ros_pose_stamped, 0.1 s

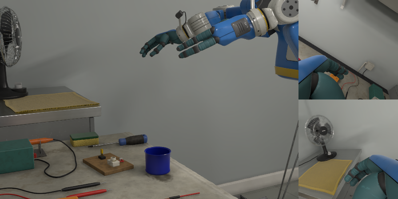R 460 -455 316, 78 3 -62, 5 -100 2, 56, tips 15 11 124, 21 82 126, 4 83 125. L 592 70 373, 36 -86 -37, -87 -45 21, 96, tips 15 12 123, 21 -106 124, 4 -106 125. Base. Camera 1104 854 413, -44 -88 -19, -90 45 -1
right_pose: {position: {x: 0.4601, y: -0.4548, z: 0.3163}, orientation: {x: -0.900, y: -0.026, z: -0.436, w: 0.004}}
right_gripper: {position: 0.0562}
right_thumb: {thumb_x: 0.0152, thumb_y: 0.0112, thumb_z: 0.1245}
right_index: {index_x: 0.0211, index_y: 0.0817, index_z: 0.1256}
right_middle: {middle_x: 0.0041, middle_y: 0.0831, middle_z: 0.1254}
left_pose: {position: {x: 0.5919, y: 0.0701, z: 0.3728}, orientation: {x: 0.735, y: -0.378, z: 0.431, w: 0.362}}
left_gripper: {position: 0.0960}
left_thumb: {thumb_x: 0.0152, thumb_y: 0.0119, thumb_z: 0.1231}
left_index: {index_x: 0.0212, index_y: -0.1056, index_z: 0.1243}
left_middle: {middle_x: 0.0041, middle_y: -0.1061, middle_z: 0.1253}
base: {forward: 0.0000, left: 0.0000, turn_left: 0.000}

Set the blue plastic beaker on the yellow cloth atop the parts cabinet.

right_pose: {position: {x: 0.4745, y: -0.4274, z: 0.2747}, orientation: {x: -0.912, y: -0.039, z: -0.407, w: 0.018}}
right_gripper: {position: 0.0371}
right_thumb: {thumb_x: 0.0152, thumb_y: 0.0212, thumb_z: 0.1244}
right_index: {index_x: 0.0211, index_y: 0.0717, index_z: 0.1256}
right_middle: {middle_x: 0.0041, middle_y: 0.0711, middle_z: 0.1254}
left_pose: {position: {x: 0.5921, y: 0.0704, z: 0.3728}, orientation: {x: 0.735, y: -0.378, z: 0.431, w: 0.363}}
